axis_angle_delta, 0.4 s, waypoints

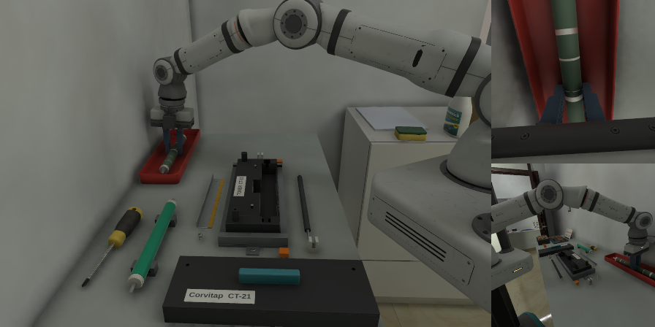R 633 488 26, 3 7 -100, -45 -89 -7, 23. Base. Camera -323 661 422, 84 -35 -43, -39 -92 -2

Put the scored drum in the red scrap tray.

position: 0.0 0.0 0.0; gripper: 3.5
